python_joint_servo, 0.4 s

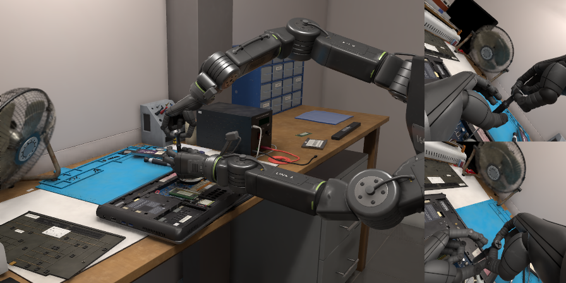R joints 116 37 -124 84 74 -56 75, 663 -242 137, 6 4 -100, 94 -34 5, 2, tips 14 28 89, 15 49 92, 5 38 53, -9 36 47, -18 35 43. L joints 55 -12 -57 48 -45 -9 174, 662 -235 110, 23 -97 1, -97 -23 0, 23, tips 13 -22 105, 20 -57 106, 5 -57 105, -8 -34 55, -18 -33 50. Torso joints 565. Camera 730 846 450, -14 -95 -28, -99 14 0
right.servo_j([2.023, 0.652, -2.165, 1.460, 1.297, -0.978, 1.305])
right.gripper.move(0.002)
right.move_thumb(0.014, 0.028, 0.089)
right.move_index(0.015, 0.049, 0.092)
right.move_middle(0.005, 0.038, 0.053)
right.move_ring(-0.009, 0.036, 0.047)
right.move_little(-0.018, 0.035, 0.043)
left.servo_j([0.952, -0.210, -0.997, 0.841, -0.793, -0.154, 3.029])
left.gripper.move(0.023)
left.move_thumb(0.013, -0.022, 0.105)
left.move_index(0.020, -0.057, 0.106)
left.move_middle(0.005, -0.057, 0.105)
left.move_ring(-0.008, -0.034, 0.055)
left.move_little(-0.018, -0.033, 0.050)
torso.move(0.565)

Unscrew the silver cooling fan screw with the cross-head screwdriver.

right.servo_j([2.013, 0.251, -2.374, 1.078, 1.599, -1.446, 1.988])
right.gripper.move(0.000)
right.move_thumb(0.017, 0.041, 0.083)
right.move_index(0.018, 0.035, 0.083)
right.move_little(-0.018, 0.034, 0.043)
left.servo_j([0.953, -0.208, -1.001, 0.843, -0.790, -0.157, 3.028])
left.move_middle(0.005, -0.056, 0.105)
left.move_ring(-0.008, -0.035, 0.055)
